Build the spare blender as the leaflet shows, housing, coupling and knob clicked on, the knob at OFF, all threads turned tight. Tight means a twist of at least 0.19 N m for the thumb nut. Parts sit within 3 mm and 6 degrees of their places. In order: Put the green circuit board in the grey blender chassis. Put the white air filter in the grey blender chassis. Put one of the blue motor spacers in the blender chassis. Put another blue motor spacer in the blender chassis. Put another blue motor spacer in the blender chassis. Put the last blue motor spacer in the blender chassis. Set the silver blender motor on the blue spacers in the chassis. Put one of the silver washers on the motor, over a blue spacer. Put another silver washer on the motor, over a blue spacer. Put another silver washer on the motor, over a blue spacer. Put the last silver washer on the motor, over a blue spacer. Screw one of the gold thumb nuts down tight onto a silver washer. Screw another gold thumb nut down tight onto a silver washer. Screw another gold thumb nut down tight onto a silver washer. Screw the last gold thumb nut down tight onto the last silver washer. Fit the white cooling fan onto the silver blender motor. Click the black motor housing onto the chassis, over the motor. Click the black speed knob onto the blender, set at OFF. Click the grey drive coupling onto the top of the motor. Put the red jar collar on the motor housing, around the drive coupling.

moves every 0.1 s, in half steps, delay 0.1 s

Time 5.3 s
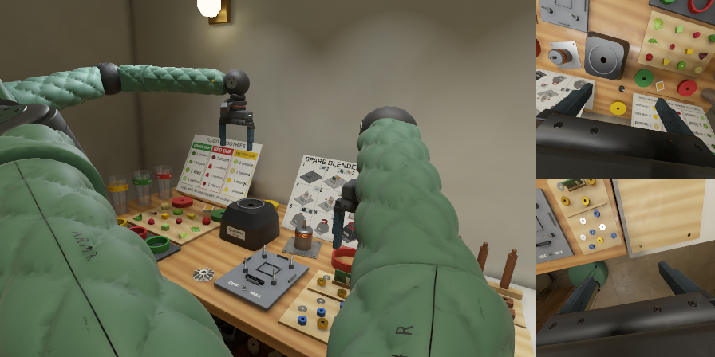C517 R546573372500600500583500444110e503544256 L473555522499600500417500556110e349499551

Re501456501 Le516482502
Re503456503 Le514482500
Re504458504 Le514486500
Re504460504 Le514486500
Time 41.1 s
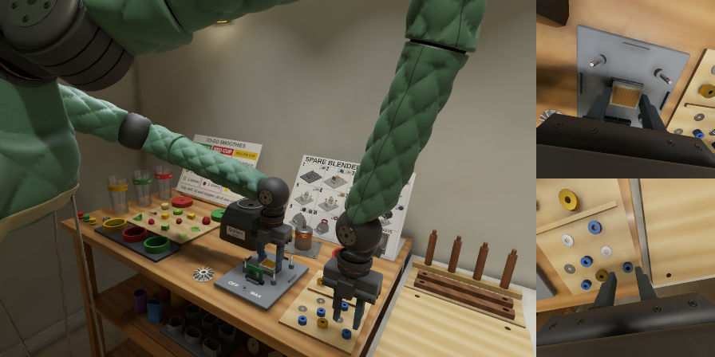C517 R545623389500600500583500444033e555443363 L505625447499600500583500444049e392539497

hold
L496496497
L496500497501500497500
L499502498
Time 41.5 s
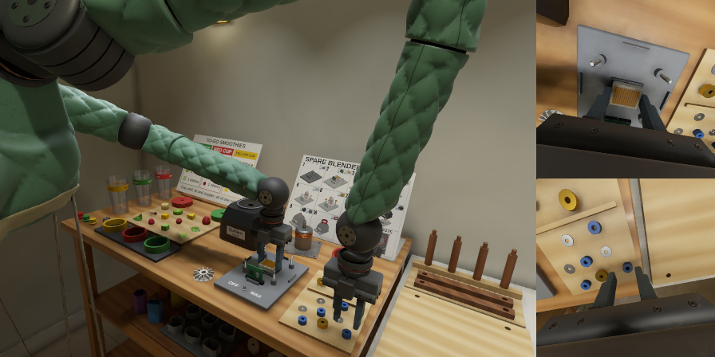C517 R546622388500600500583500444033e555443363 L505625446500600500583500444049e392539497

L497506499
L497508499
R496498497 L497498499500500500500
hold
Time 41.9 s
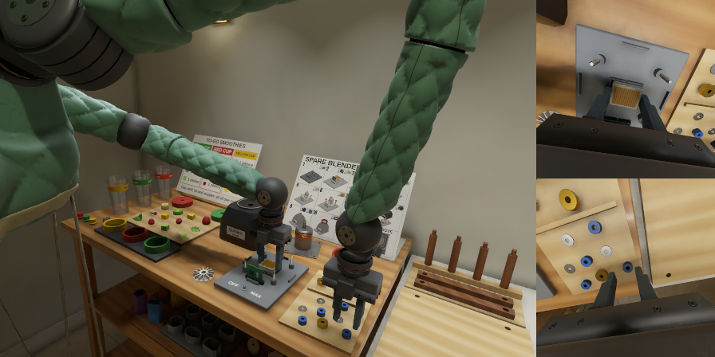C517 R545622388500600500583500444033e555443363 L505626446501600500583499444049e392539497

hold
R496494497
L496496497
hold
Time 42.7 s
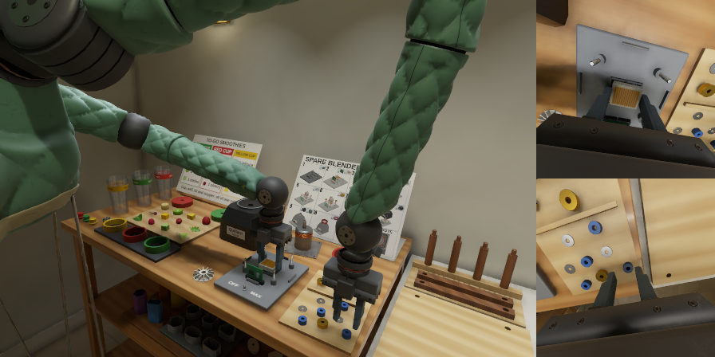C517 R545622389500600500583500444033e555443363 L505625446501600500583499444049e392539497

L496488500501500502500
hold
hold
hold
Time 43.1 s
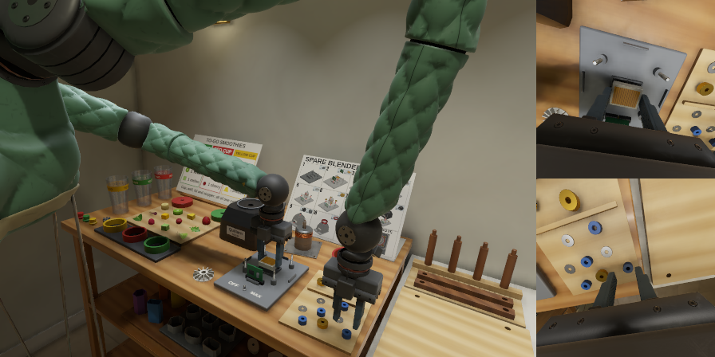C517 R545622389500600500583500444033e555443363 L504623447500600500583500444049e392538498

L496496497
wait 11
L496498500
L496502500502498499500
L496506500504498498500
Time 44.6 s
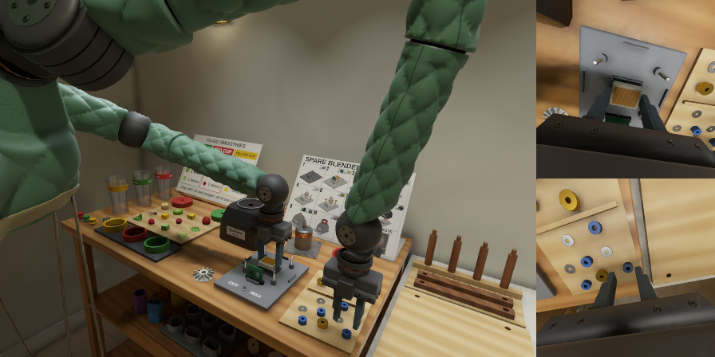C517 R545622389500600500583500444033e555443363 L504623447500600500583500444049e392538498

L497506499
L497506499503500496500
L497508499
L496508500
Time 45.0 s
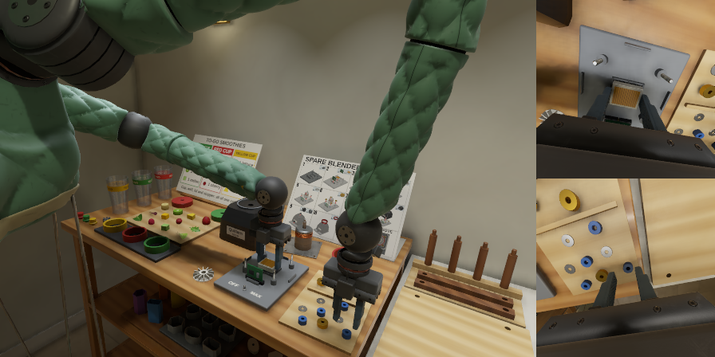C517 R545622389500600500583500444033e555443363 L504625447501600502583500444049e392538498

L497506499
L497504499
hold
hold
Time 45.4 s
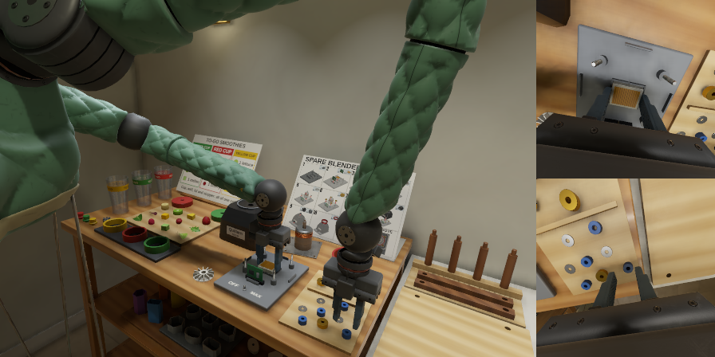C517 R545622389500600500583500444033e555443363 L504627447501600502583500444049e391539497

L497496499
hold
hold
hold
L496496497500500500510
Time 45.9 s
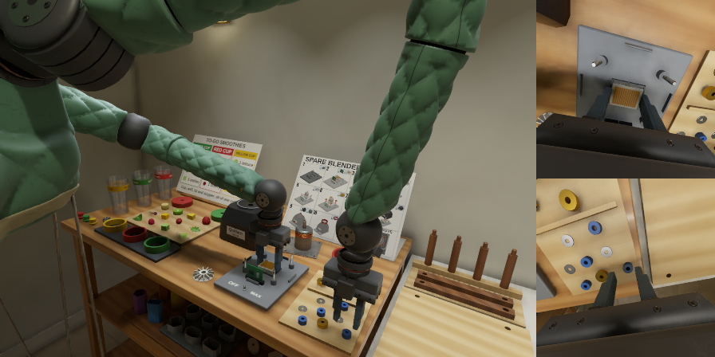C517 R546623389500600500583500444033e555443363 L504627447502600502583500444049e391539497

hold
hold
hold
R498500496 L497494499
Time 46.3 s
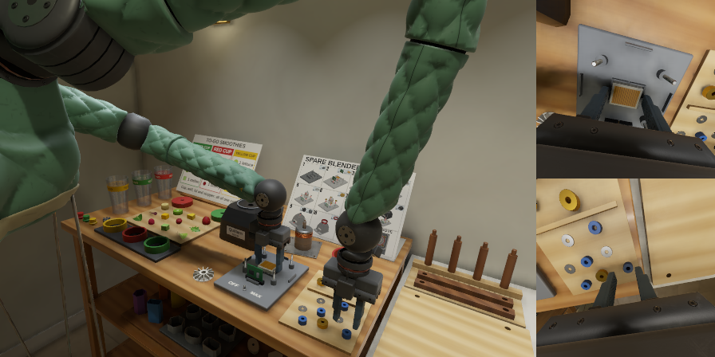C517 R545622389500600500583500444033e555443363 L504627447501600502583500444059e391539497

R499510494 L497484499
R498520492 L498466501
R498526492 L500442509500498500500
R497526495 L505426529500496500500
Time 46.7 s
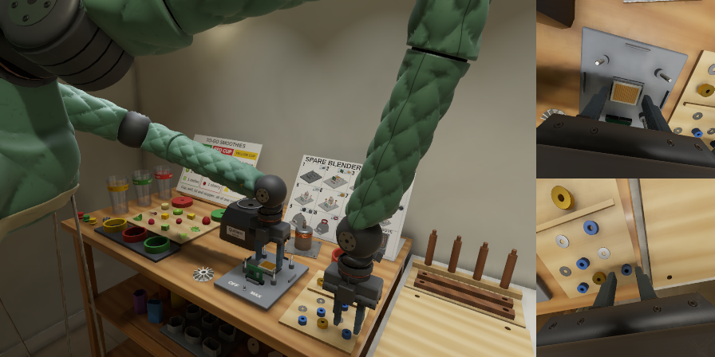C517 R546626388500600500583500444033e555446362 L504622447501600502583500444059e391538498

R498520496 L511432559500494500500
R496510497500500500479 L516446586498490501519
L518458596498488501500
L520458599500488500500
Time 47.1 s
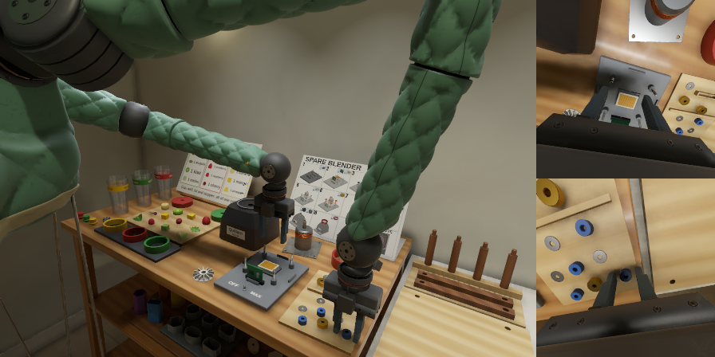C517 R546630388499600500583501444031e557452360 L507610461501600501586500449063e390531503

R496496497 L522460598500490500500
L521460601500488500500
L522460598500488500500
L519462598500488500500
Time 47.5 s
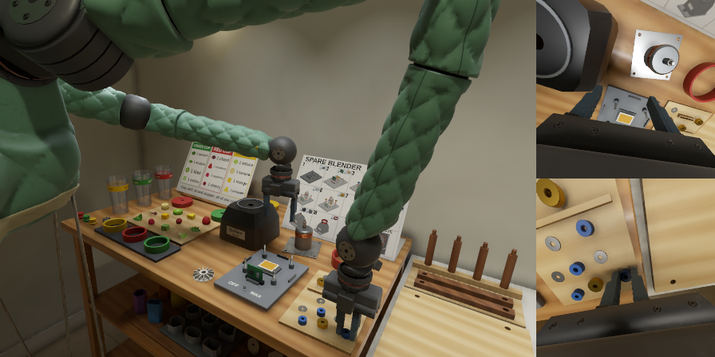C517 R546630388499600500583501444018e557452360 L512602482500600501590500457078e389525506

L520462595500490500500
L519464591500490500500
L517466579500490500500
L511474564502492499500
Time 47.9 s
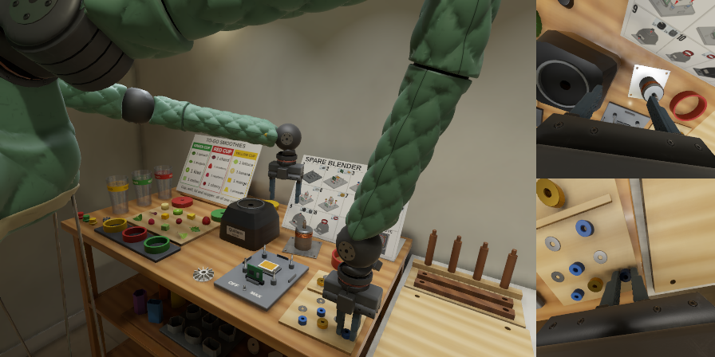C517 R546630388499600500583501444018e557452360 L517595502500600500593500464078e390520507

L509486549502494499500
L506496535
L502504517
L497508504
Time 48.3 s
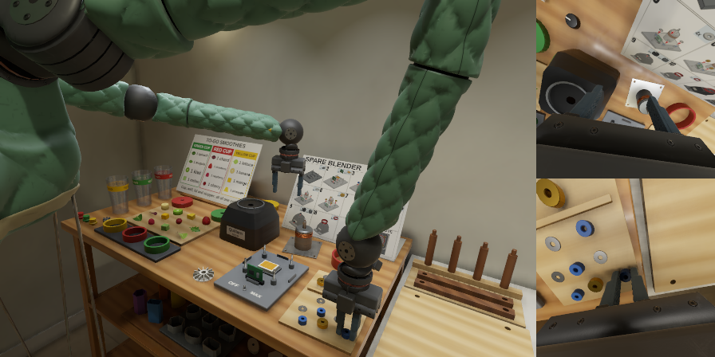C517 R546630388499600500583501444018e557452360 L520593512500600500594500467078e393517506

hold
hold
hold
R496482496
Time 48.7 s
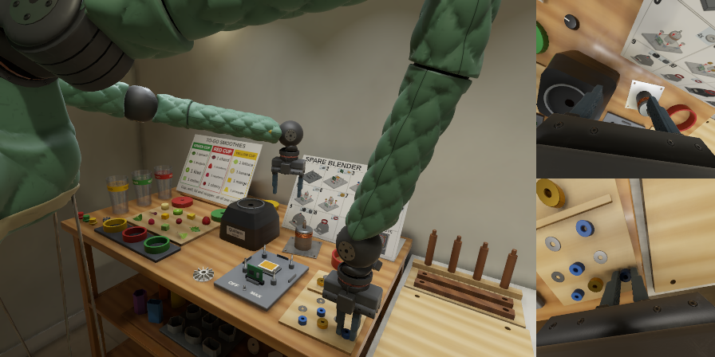C517 R546630388499600500583501444018e557452360 L519595512500600500594500467078e393518505

R495466498
R484450517
R469446542
R455456567
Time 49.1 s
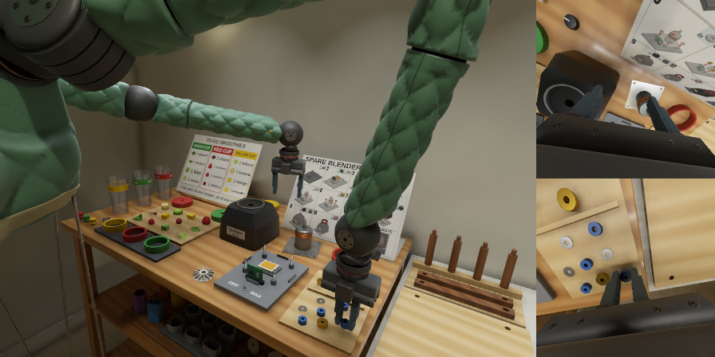C517 R545623391500600500583500444018e555446362 L519595512500600501594500467078e393518505

R444474581
R441484587e508522543
R440484590e510528538
R442484589502500499500e510534533
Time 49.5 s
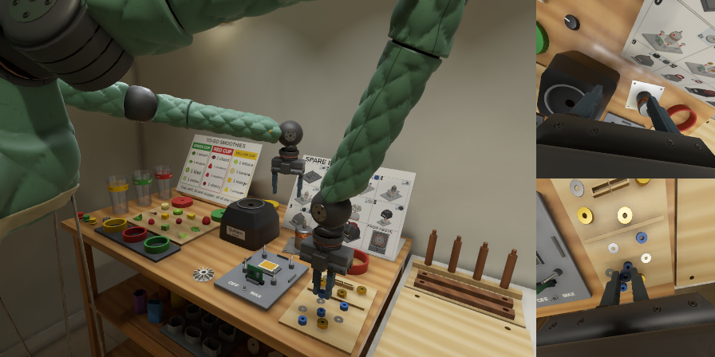C517 R534618409500600500583500444018e555444368 L519595513500600500594500467078e393518505

R440484590e511538535
R438482591
R441482592
R441484592e507544555
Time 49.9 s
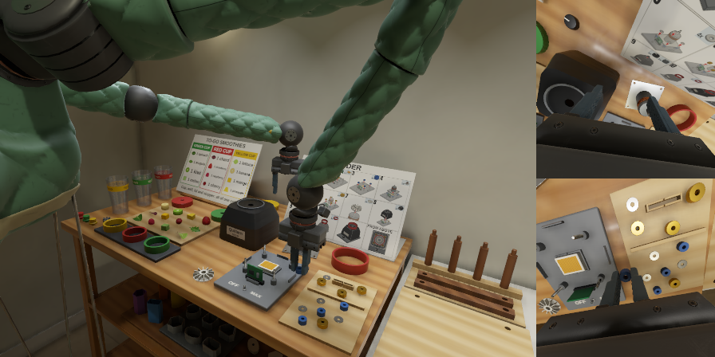C517 R522615428500600500583500444018e557451373 L520595512500600501594500467078e393518505

R441484592e502528580
R441484592e494514601
R442484589e486504612
R445484583
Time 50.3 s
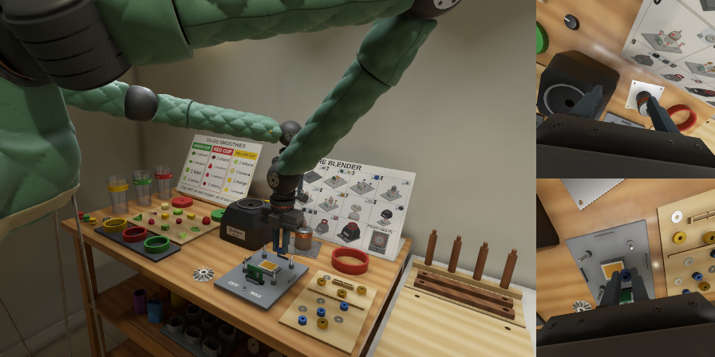C517 R510613448500600500583500444018e558457386 L520595512500600501594500467078e393518505

R453488572
R464500554
R475510535
R486516516
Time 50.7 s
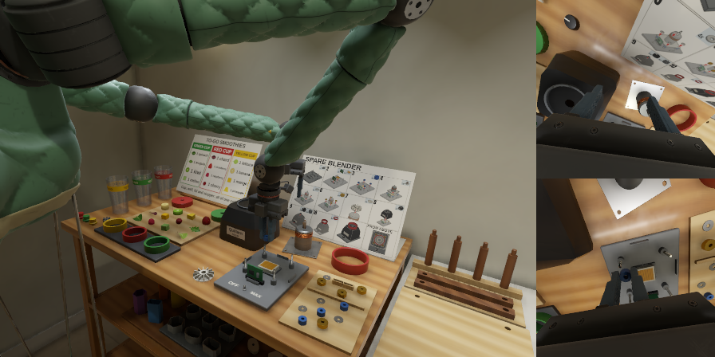C517 R502613462500600500583500444018e554456404 L519595512500600500594500467078e393518505

R495514503
R499506498
hold
hold
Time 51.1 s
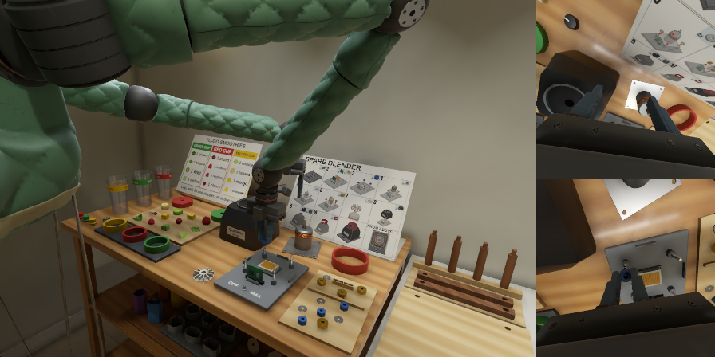C517 R501615463500600500583500444018e553459409 L520595512500600501594500467078e393518505

hold
hold
hold
R497498499
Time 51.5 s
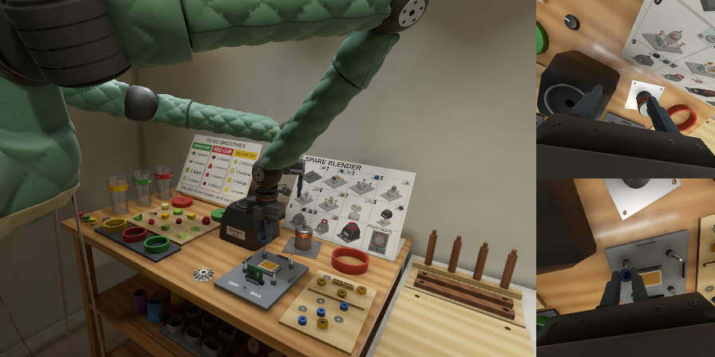C517 R501615464500600500583500444018e553459409 L519595512500600501594500467078e393518505

hold
hold
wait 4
R496500497
R497504499
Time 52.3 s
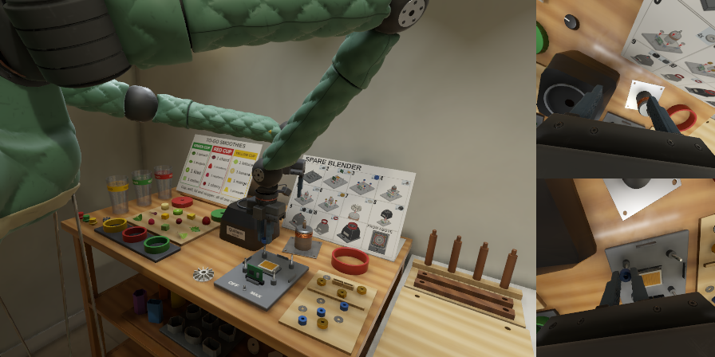C517 R501615464500600500583500444018e553459409 L519595512500600501594500467078e393518505

R497506499
R497506499
R496508497
R498510496
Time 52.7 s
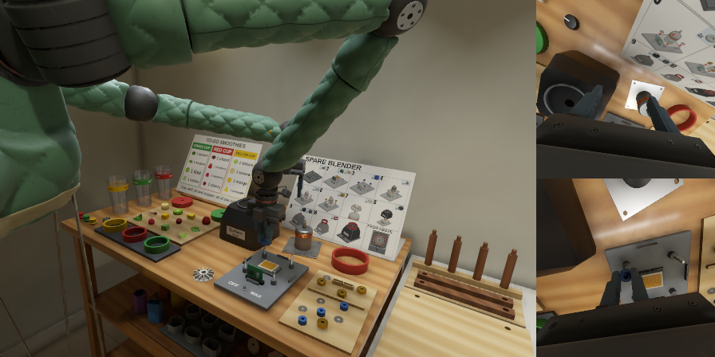C517 R501617464500600500583500444018e553460410 L519595512500600501594500467078e393518505

R498510496
R496512497500500500500e492508529
R497510499e487498538
R497508499e481494547 L497496499
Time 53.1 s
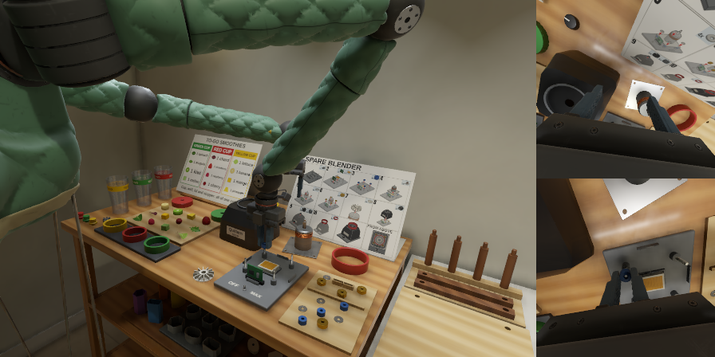C517 R501620464500600500583500444018e553461412 L519595512500600501594500467078e393518505

R497508499e481492547
R496508497e478490551
R496508497e472486561
R496510497e466484571
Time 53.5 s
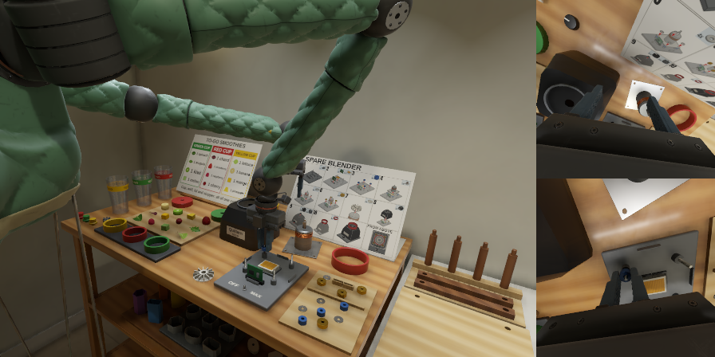C517 R501622464500600500583500444018e550459419 L519595512500600501594500467078e393518505

R497508499e461482575
R497508499e460482573
R496504497e464488563
hold
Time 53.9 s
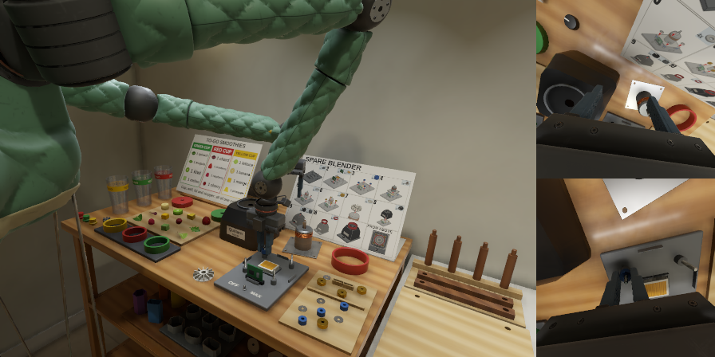C517 R501625464500600500583500444018e544455430 L520595512500600501594500467078e393518505

hold
hold
R496498497500500500510
hold
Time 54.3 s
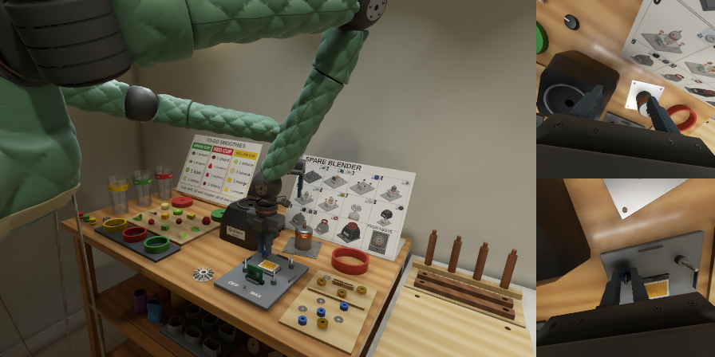C517 R501625464500600500583500444018e542454433 L520595512500600501594500467078e393518505

hold
hold
R498490496
R498480496e496488504
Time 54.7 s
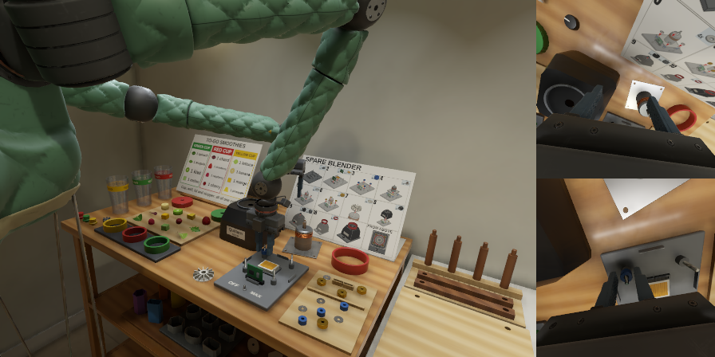C517 R501625464500600500583500444028e542454433 L519595512500600501594500467078e393518505

R499458494e504482480
R502434490e501456470
R516428474
R537438453
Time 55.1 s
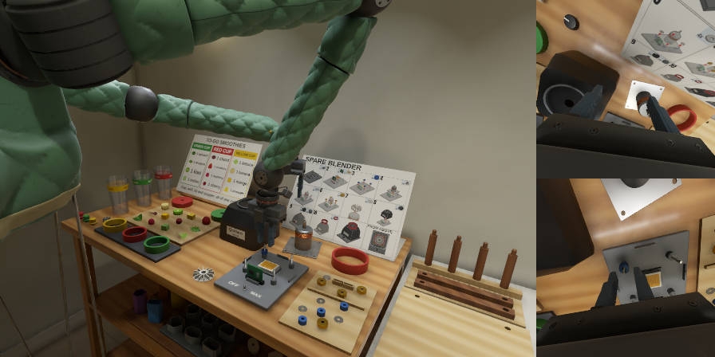C517 R502615463500600500583500444028e544449426 L520595512500600501594500467078e393518505

R556460432500500500504
R566482422e505468453
R573494417e502476463
R573498417
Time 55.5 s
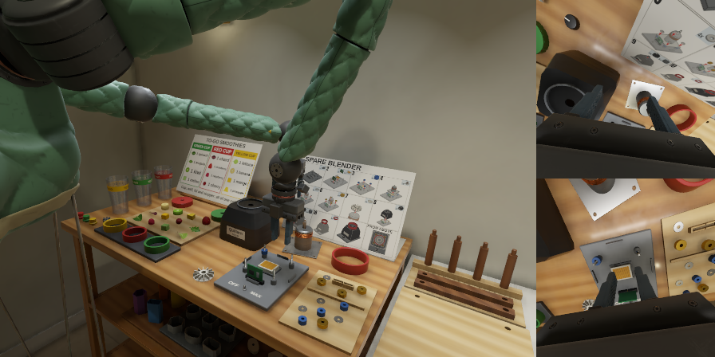C517 R514608449499600501583501444032e547438410 L519595512500600501594500467078e393518505

R571498418
R570496416e492478493
R570496416
R570496416
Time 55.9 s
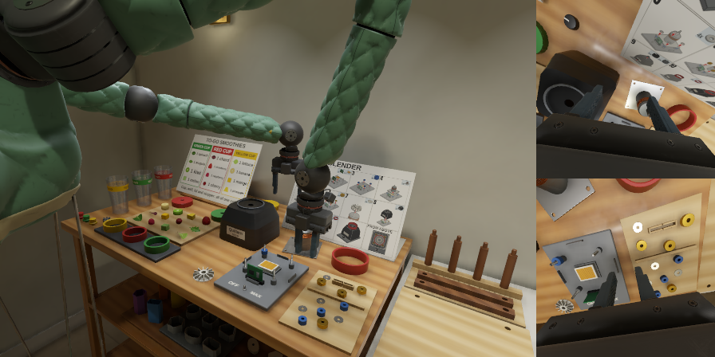C517 R530608432499600501583501444032e548433398 L520595512500600501594500467078e393518505

R566500418
R566508422
R556522432
R540538451
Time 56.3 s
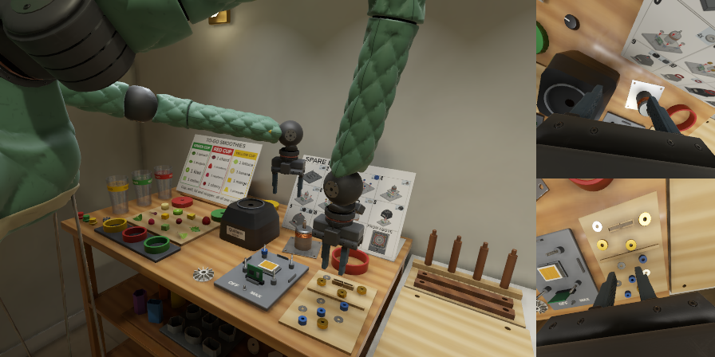C517 R545610416499600501583501444032e548430393 L519595512500600501594500467078e393518505

R523546466
R510546479
R500534491
R496522496
